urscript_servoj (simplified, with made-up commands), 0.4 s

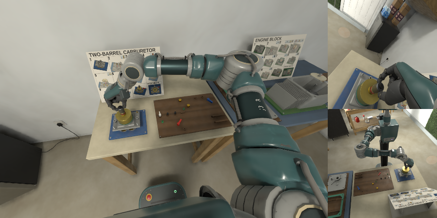R joints 94 24 -92 102 94 -51 -3, 473 129 155, 2 1 -100, 17 99 1, 6, tips 8 31 125, 25 61 126, 6 45 70, -10 42 62, -22 41 56. Torso joints 680. Base. Head -10 52. Camera 128 -15 546, 60 -11 -79, -17 -98 0
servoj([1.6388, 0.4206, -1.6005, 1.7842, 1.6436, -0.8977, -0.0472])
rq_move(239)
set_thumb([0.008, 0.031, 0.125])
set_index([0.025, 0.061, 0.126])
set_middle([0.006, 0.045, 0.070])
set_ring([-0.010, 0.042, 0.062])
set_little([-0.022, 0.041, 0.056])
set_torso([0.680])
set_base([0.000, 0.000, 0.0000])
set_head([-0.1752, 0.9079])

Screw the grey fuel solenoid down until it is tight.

servoj([1.6388, 0.4215, -1.6017, 1.7861, 1.6418, -0.8977, -0.0453])
rq_move(255)
set_thumb([0.021, 0.048, 0.118])
set_index([0.019, 0.044, 0.119])
set_middle([0.006, 0.044, 0.069])
set_little([-0.021, 0.041, 0.056])
set_base([0.000, 0.000, -0.0002])
